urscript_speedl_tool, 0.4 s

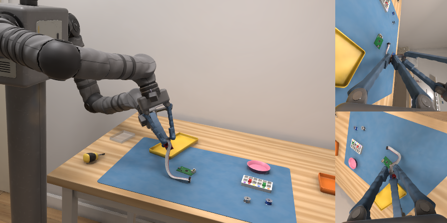R 44 423 1043, 44 89 -15, -87 37 -32, 16. L 41 461 1097, 48 39 -79, -16 -84 -52, 3. Camera 548, 3 30 95, 99 -10 0

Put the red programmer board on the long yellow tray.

speedl(in_tool([-0.002, -0.004, 0.004, 0.03, -0.01, -0.23]), a=5) # right
rq_move(254) # right
speedl(in_tool([0.014, -0.010, -0.016, 0.05, -0.04, -0.04]), a=5) # left
rq_move(254) # left
